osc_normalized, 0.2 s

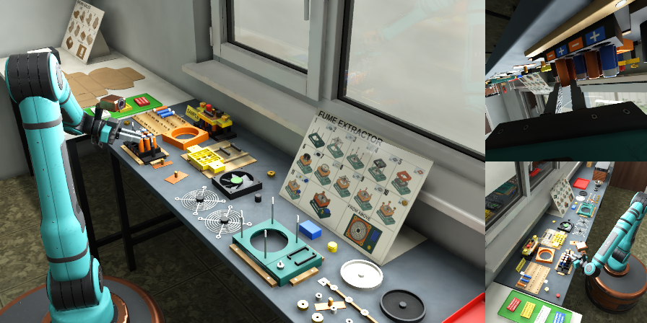R 332 456 80, 90 -31 -31, 32 95 -1, 17. Base. Camera 180 -1197 894, 27 83 -49, 95 -32 -2

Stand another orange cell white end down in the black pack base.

[0.000, -0.001, -0.016, 0.000, 0.000, 0.000, 1.00, 0.000, 0.000, 0.000]
